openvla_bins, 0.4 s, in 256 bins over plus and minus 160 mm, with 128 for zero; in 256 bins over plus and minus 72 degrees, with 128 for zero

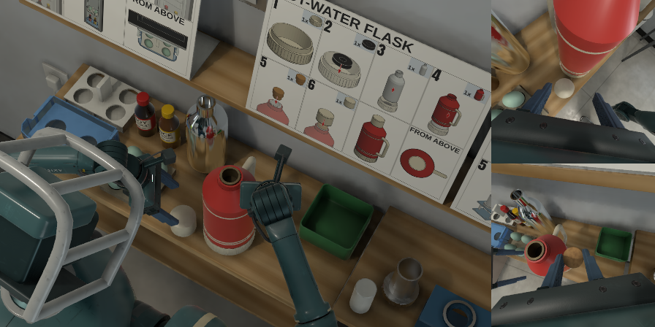R 46 50 1603, 1 -10 100, 100 3 0, 35. L -155 82 1726, 50 43 75, 4 86 -52, 78. Base. Camera 1665, 3 -52 -85

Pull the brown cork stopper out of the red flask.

148 176 181 128 130 130 59 137 116 95 129 133 155 181 128 128 128
